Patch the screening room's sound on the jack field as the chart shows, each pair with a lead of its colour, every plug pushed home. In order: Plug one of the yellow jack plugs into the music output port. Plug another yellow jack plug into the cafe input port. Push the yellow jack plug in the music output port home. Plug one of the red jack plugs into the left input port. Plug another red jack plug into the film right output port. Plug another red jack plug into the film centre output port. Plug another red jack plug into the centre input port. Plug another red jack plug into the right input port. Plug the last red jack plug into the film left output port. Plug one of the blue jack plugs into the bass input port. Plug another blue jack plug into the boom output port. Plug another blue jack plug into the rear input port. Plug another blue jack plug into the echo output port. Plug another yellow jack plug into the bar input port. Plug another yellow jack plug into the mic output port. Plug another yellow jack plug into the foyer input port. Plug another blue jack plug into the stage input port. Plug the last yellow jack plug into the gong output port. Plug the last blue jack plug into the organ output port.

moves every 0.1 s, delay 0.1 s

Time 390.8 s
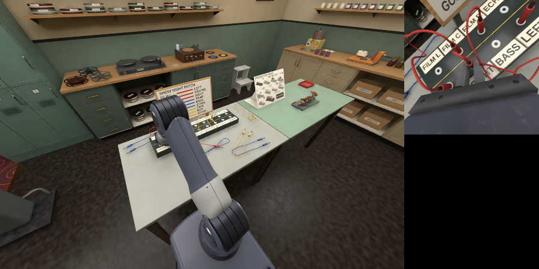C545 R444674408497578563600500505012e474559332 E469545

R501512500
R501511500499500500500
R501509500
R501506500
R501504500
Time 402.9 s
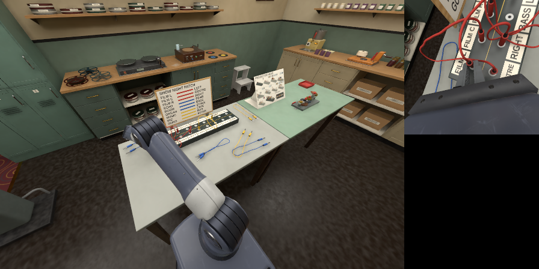C545 R420671409529577556589499455012e455577329 E469545

R501512500
R502511500
R502510500
R502511500
R502512500
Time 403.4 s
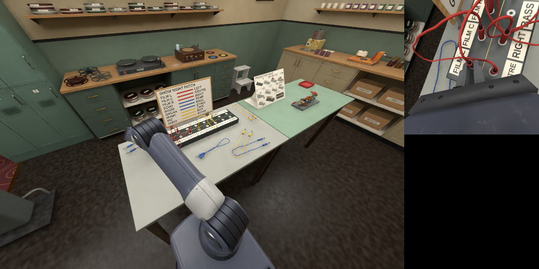C545 R420673409529577557589499454012e454579330 E469545

hold
R502511500
R502508500
R502506500
R502503500
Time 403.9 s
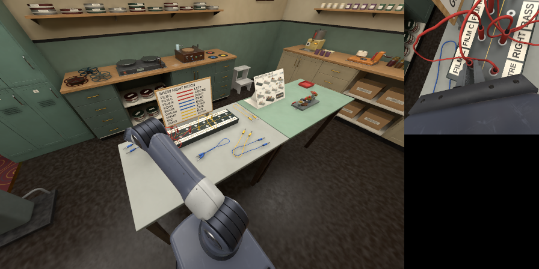C545 R420673409530577557589499455012e454579329 E469545

R502501500
R502498500
hold
hold
R501498500500500500514
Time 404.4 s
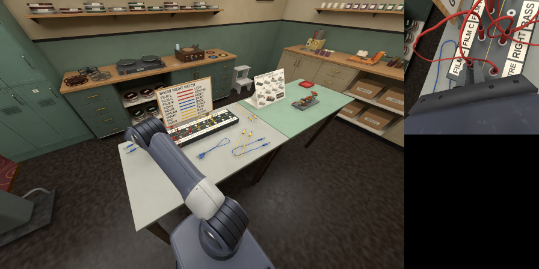C545 R421673409529578556589499455012e455578329 E469545

hold
hold
R501499499
R501497498
R499493496
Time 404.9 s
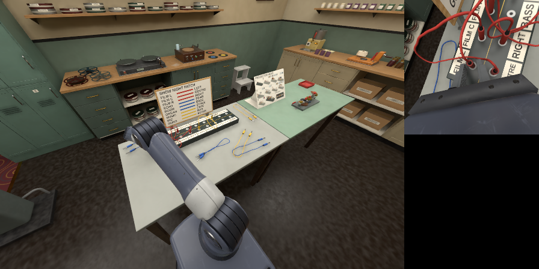C545 R421673409529578556589499455026e455578329 E469545

R497485492
R494473486
R493463481499501500503
R496456480498501500500
R505455481495502500500
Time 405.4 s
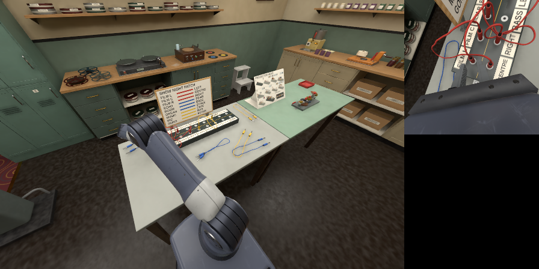C545 R418659402529578555589499454029e457567322 E469545

R521459486489504501500
R535466492484506501500
R547473495481507502500
R554481495480507503500
R558487495480507504500
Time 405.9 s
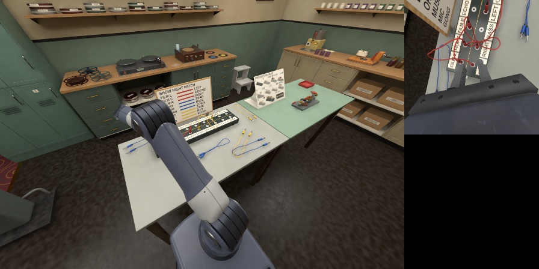C545 R433641397531590532585489448029e471553322 E469545

R559493496480507505500
R558498496480508506500
R558502495480508507500
R557505495480508509500
R554509495481508510500
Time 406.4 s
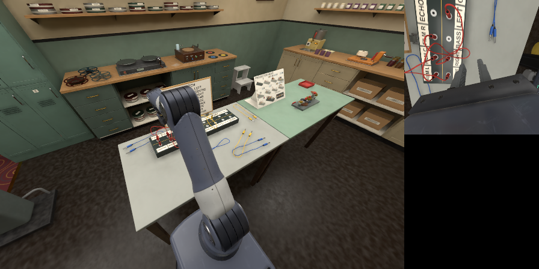C545 R461639394524597496579478443029e486549328 E469545

R553514496482508512500
R551518496482508514500
R548522496482508516500
R544525496483508518500
R541531497485508521500
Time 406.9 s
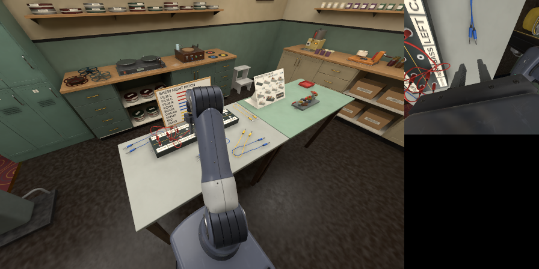C545 R491648392492590458576478439029e508558343 E469545

R535535498487507523500
R528538498489506524500
R521536498491505521500
R513528498494504516500
R506519498497502510500
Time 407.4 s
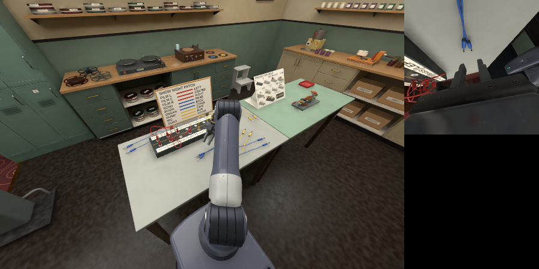C545 R506667391453568443574495433029e527580356 E469545

R502509499499501504500
hold
hold
hold
hold
hold
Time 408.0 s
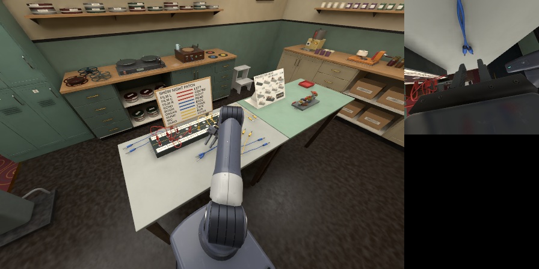C545 R507671391448563443573498432029e528583357 E469545

R499500498
hold
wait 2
R496500494
R490502487
R485504480
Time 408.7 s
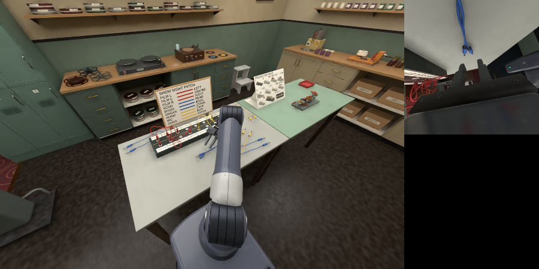C545 R506671390448563443573498432029e528582356 E469545

R482506475
R480509473
R480512474501500500500
R483516477
R487519482
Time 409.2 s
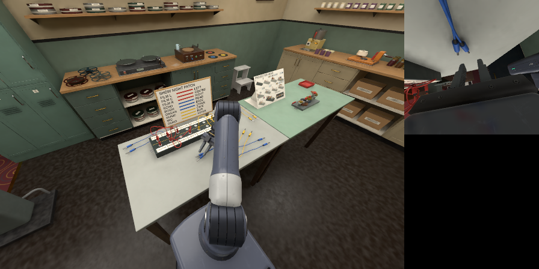C545 R496677376448564443573499432029e522575354 E469545

R492518489
R497514495
R499509498
R499507500
R498504503
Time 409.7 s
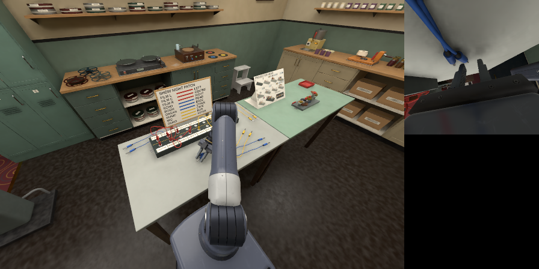C545 R492685372448564443573499432029e520579356 E469545

R497501506
R497500507
R498500507
R502499506
R506499505
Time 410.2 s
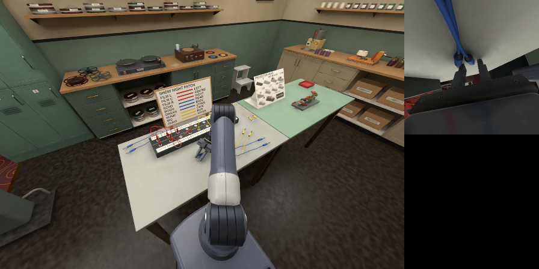C545 R491686376448564443573499432029e520581357 E469545

R508500504
R508500504
R508500504
R509500504
R508501503
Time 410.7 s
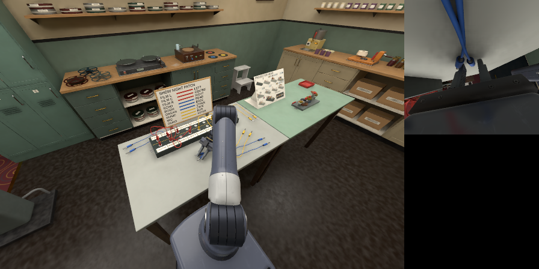C545 R495686379448564443573499432029e522583358 E469545

R505501501500500500471
R503501500
hold
hold
hold
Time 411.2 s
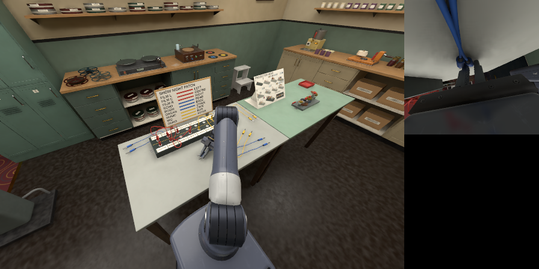C545 R497686380448564443573499432013e523584358 E469545

hold
hold
hold
R503500496
R506499494
R507499492
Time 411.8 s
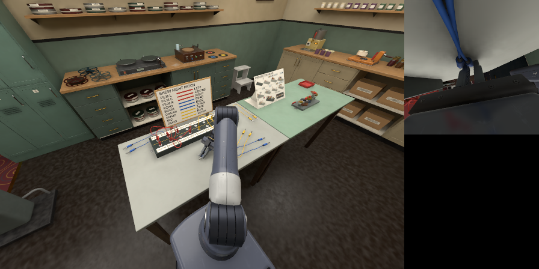C545 R498686379448564443573499432012e524583357 E469545

R506499493500500500510
R504499496500500500509
hold
hold
hold
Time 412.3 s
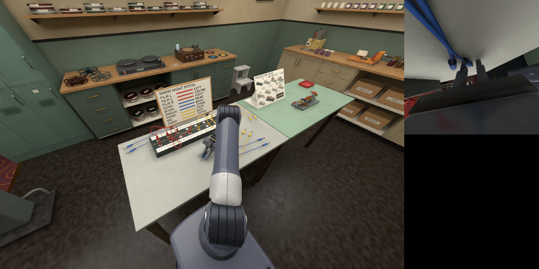C545 R500686377448564443573499432022e525582357 E469545

R503500502
R506500505
R507499506
R506499506
R504500503
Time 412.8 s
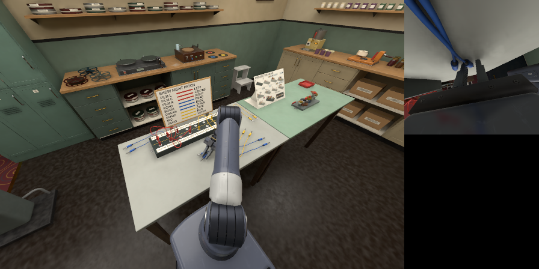C545 R502686379448564443573499432021e526584357 E469545

R502501501
hold
hold
R500499499500500500479
hold
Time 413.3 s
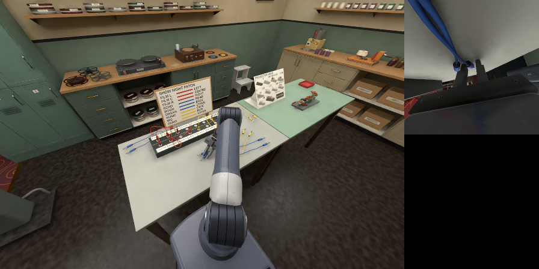C545 R503686380448564443573499432021e527585358 E469545

hold
hold
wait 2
R501493500
R501485501501500501500
R499477499504499502500
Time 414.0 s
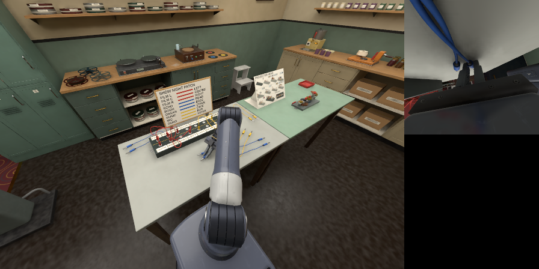C545 R503685380448564443573499432012e527584357 E469545

R495472496507497505500
R484473488511493508500
R474479479515490511500
R466484470517488512500
R462489466518486512500
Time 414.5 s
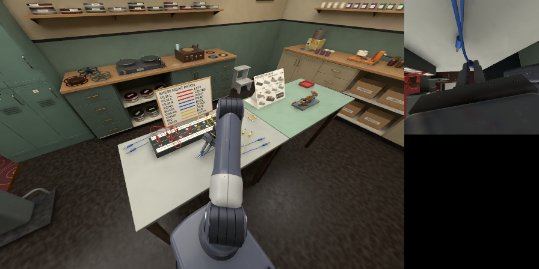C545 R495672374445567450579523443012e522565348 E469545

R458493465519484511500
R458496467520482510500
R461498473523481509500
R465499482526481509500
R478499497528483508500
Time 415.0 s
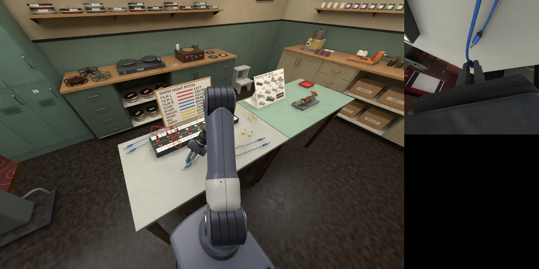C545 R475670359446573458584551480012e511554340 E469545

R493498512531486506500
R511497526533490503500
R524496536534493501500
R531496543534493497500
R530495545532493493500
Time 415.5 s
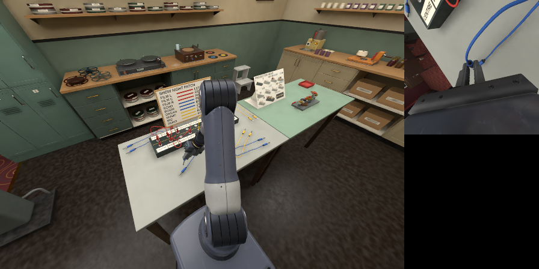C545 R476669370446584497578551537012e512544330 E469545

R519491545529492492500
R507486544525491492500
R491483544520491494500
R478482544516492497500
R468486543514492499500
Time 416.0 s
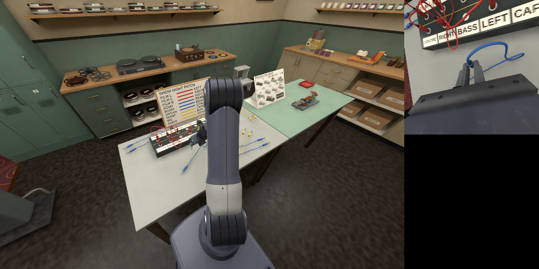C545 R481663392455585527574519564012e512543328 E469545

R465491541512492500500
R465499538510493500500
R467504534508494500500
R477508523505496500500
R487509513503498501500
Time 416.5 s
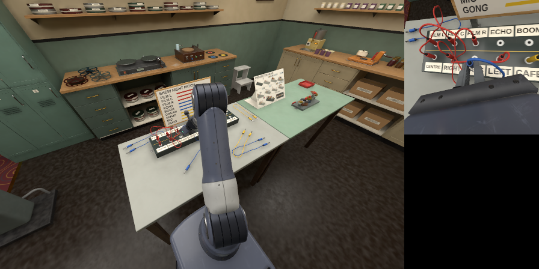C545 R463661414451579538564503577012e503551336 E469545

R494506506
hold
R501500499
hold
hold
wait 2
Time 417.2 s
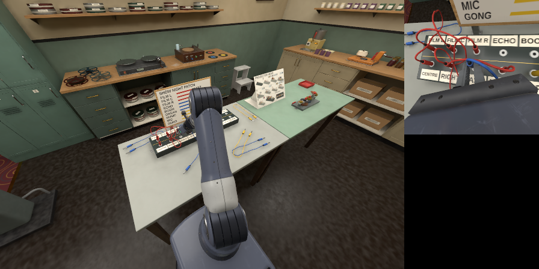C545 R460664418450577539563501578012e501555339 E469545

hold
hold
R501500499
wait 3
R501500499501500500500
R501502499501500499500
R501503499
R500504500
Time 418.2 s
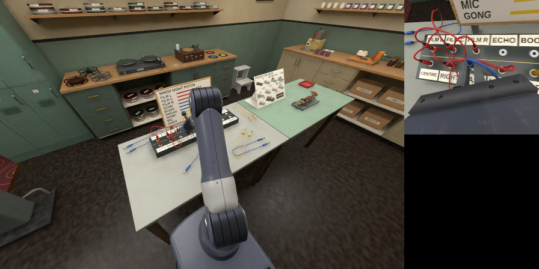C545 R460665418451578540563500578012e501555340 E469545

R500505500
R501505499
R501506499
R500507500
R500505500
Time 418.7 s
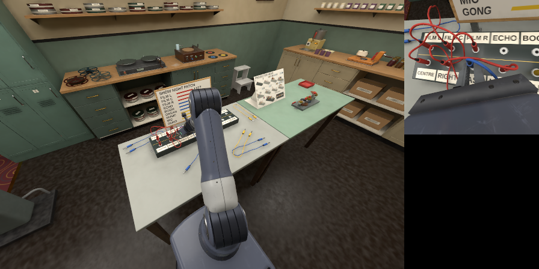C545 R460668418451578540563500578012e501557341 E469545

R500505500
R500506500
R500507500
R500506500
R500507500
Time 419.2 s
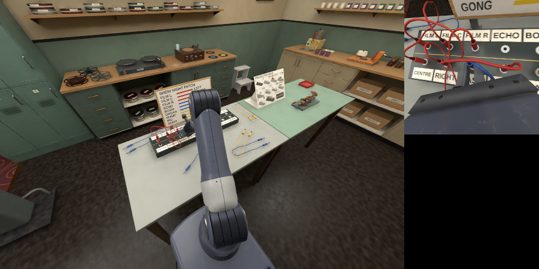C545 R460670418451577540563500578012e501559343 E469545

R500509500
R500511500
R500513500
R500511500
R500510500
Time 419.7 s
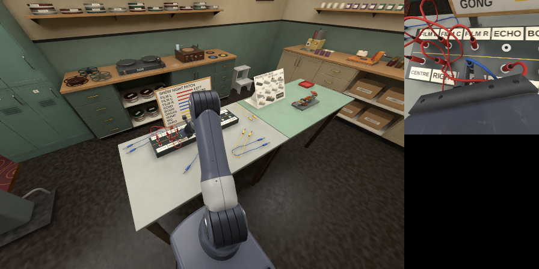C545 R460673418450577540563500578012e500560344 E469545

R500510500
R500512500
R500510500500500499500
R500507500
R500505500
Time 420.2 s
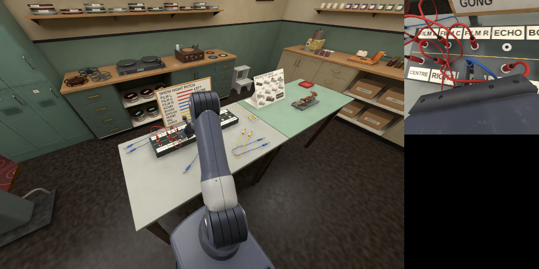C545 R460673418450576540563500578012e500561344 E469545

R500502500
R500500500
R500498500
hold
hold
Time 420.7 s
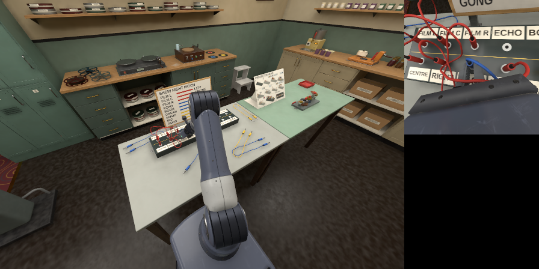C545 R460673418451577540563500578012e500560343 E469545

R501498500500500500513
hold
hold
hold
R501498498
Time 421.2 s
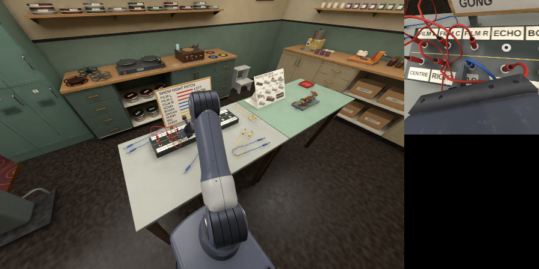C545 R460673418451577540563500578025e501560343 E469545

R503493496
R507484494
R513474490
R516464486500501501500
R518457483498502503500
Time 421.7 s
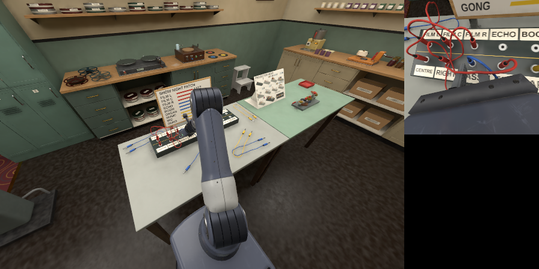C545 R464664415451577540563500578025e504551336 E469545

R517454482493504505504
R514455480487508509500
R511460478481512512500
R510469475475515513500
R510479473471516511500
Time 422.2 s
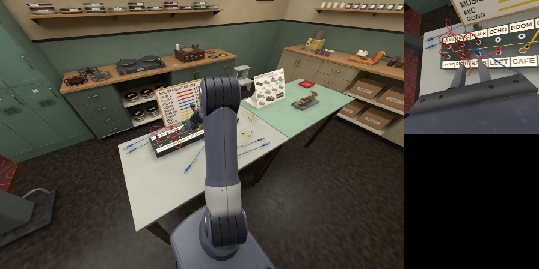C545 R472641404444577531572526564029e511539322 E469545

R510488471468516509500
R510497471468516506500
R510505472467515502500
R510512472466514500500
R510518474466514498500
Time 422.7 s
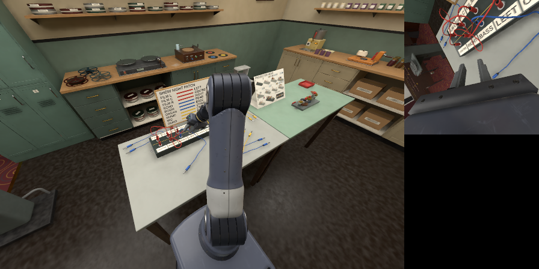C545 R476638391441580505579557520029e514538321 E469545

R510522475466513496500
R509526477467512494500
R508531478467511492500
R507534481467510490500
R506536484469509488500
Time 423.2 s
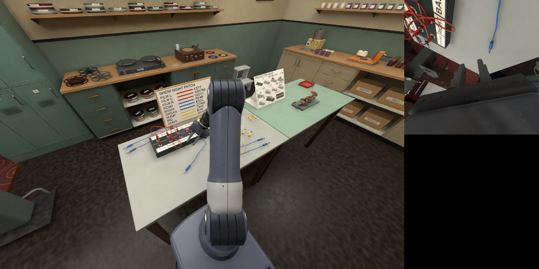C545 R481651378445577468582544465029e515547334 E469545

R506539485470507487500
R505535488475505488500
R503526493483504491500
R502516495491502495500
R501507497497501498500
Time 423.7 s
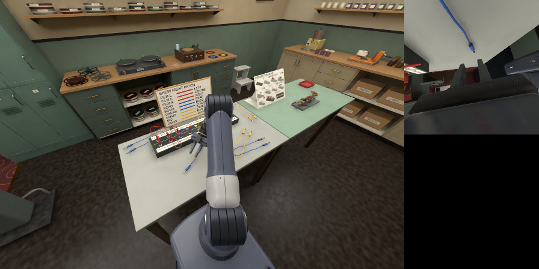C545 R484670371455564438581501442029e513569351 E469545

hold
R500499499500500500500
hold
hold
R496502494501499500496
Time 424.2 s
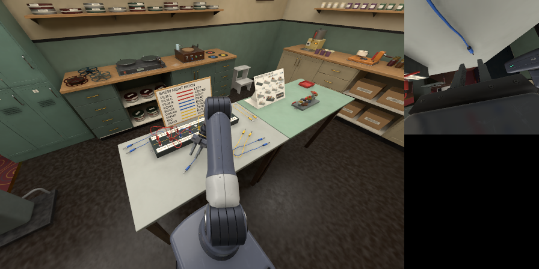C545 R484671370455563437581499441029e513570351 E469545

R492506488
R488511482500498500500
R486516479500497500500
R486521479500497500500
R488524482
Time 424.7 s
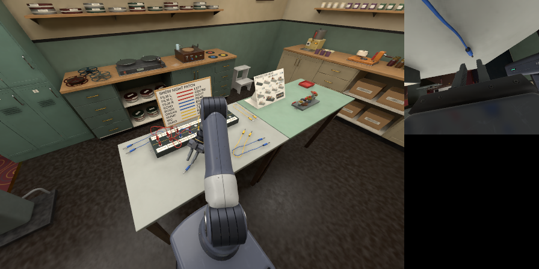C545 R478678361458564435584499445025e508571352 E469545

R493521488
R497516493
R499510496
R500505498
hold
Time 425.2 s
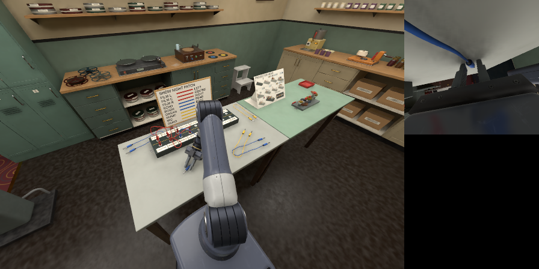C545 R476686358458564435584499445025e506575354 E469545

hold
R500500500500500500474
hold
hold
hold
hold
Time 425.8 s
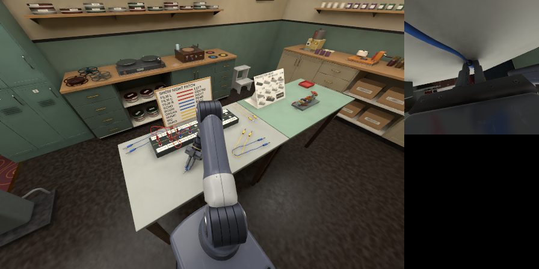C545 R475686358458563435584499445012e506575354 E469545

hold
R502493500
R503484502501499500500
R503471506505498501500
R504460509509498503500
R504453514517496505500
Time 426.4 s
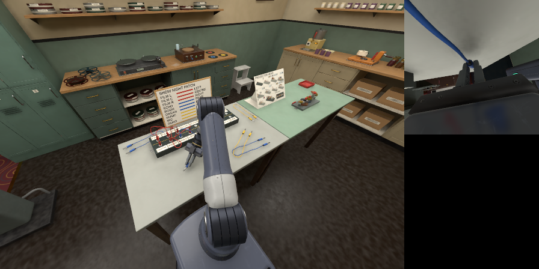C545 R476677360459566438585503447012e506570351 E469545

R503451518524493506500
R502451526529491506500
R503454532531491506500
R504457540533491505500
R504462545532490504500
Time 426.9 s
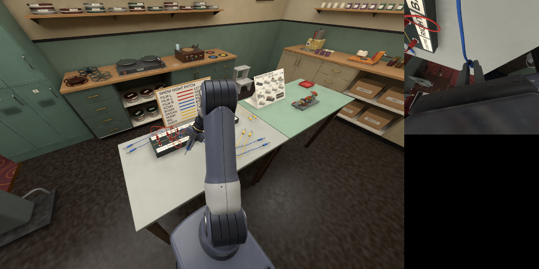C545 R478650377456587475589537473012e510543328 E469545

R505467551531490502500
R506472554530490500500
R506476557530490498500
R506482559528490496500
R507488561527489495500
